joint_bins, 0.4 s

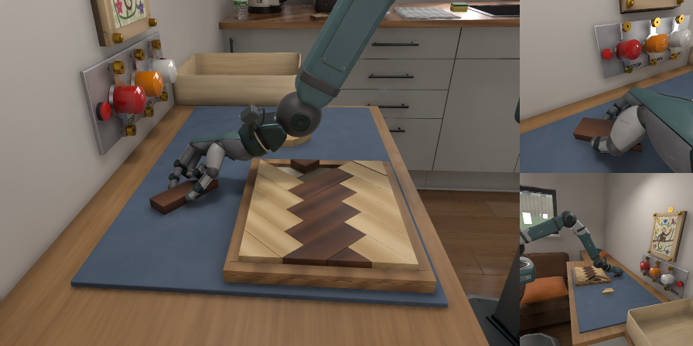R joints 17 55 97 -32 63, 742 -168 29, 69 35 -63, 46 -89 1, 22, tips 15 20 124, 15 70 126, 7 44 65. Torso joints 578. Base. Camera 773 446 382, -24 -85 -48, -96 28 -2

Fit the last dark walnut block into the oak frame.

128 125 134 116 138 18 128 128 128 128 128 128 128 128 128 128 128 128 128
